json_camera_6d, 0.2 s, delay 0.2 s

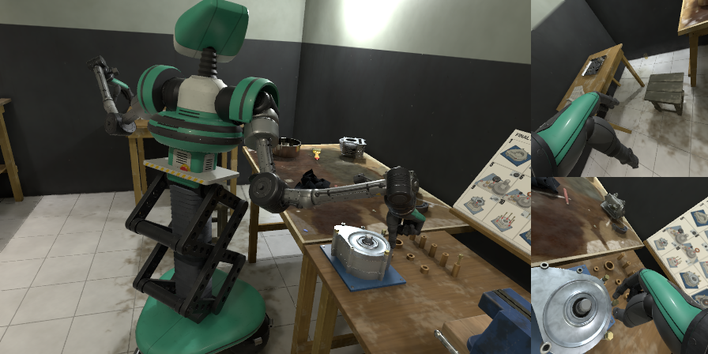R 340 168 876, -6 92 39, 69 -24 68, 5, tips 9 33 124, 22 60 126, 6 45 72, -10 40 64, -22 40 57. L -706 -360 1639, -6 92 39, -50 32 -81, 96, tips 15 12 123, 21 -106 124, 4 -106 125, -13 -107 122, -28 -104 102. Base. Camera 581, 6 -92 -39
{"right": {"position": [0.340, 0.168, 0.876], "rotation": [-0.717, -0.314, 0.622, 0.694, -0.240, 0.678], "gripper": 0.005, "thumb": [0.009, 0.033, 0.124], "index": [0.022, 0.060, 0.126], "middle": [0.006, 0.045, 0.072], "ring": [-0.010, 0.040, 0.064], "little": [-0.022, 0.040, 0.057]}, "left": {"position": [-0.706, -0.360, 1.639], "rotation": [0.863, 0.243, -0.443, -0.502, 0.316, -0.805], "gripper": 0.096, "thumb": [0.015, 0.012, 0.123], "index": [0.021, -0.106, 0.124], "middle": [0.004, -0.106, 0.125], "ring": [-0.013, -0.107, 0.122], "little": [-0.028, -0.104, 0.102]}, "base": [0.000, 0.000, 0.000]}

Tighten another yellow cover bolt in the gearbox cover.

{"right": {"position": [0.340, 0.168, 0.876], "rotation": [-0.717, -0.314, 0.622, 0.694, -0.240, 0.678], "gripper": 0.000, "thumb": [0.011, 0.045, 0.123], "index": [0.022, 0.047, 0.124], "middle": [0.006, 0.045, 0.072], "ring": [-0.010, 0.040, 0.063], "little": [-0.021, 0.040, 0.056]}, "left": {"position": [-0.706, -0.360, 1.639], "rotation": [0.863, 0.243, -0.443, -0.502, 0.316, -0.805], "gripper": 0.096, "thumb": [0.015, 0.012, 0.123], "index": [0.021, -0.106, 0.124], "middle": [0.004, -0.106, 0.125], "ring": [-0.013, -0.107, 0.122], "little": [-0.028, -0.104, 0.102]}, "base": [0.000, 0.000, 0.000]}
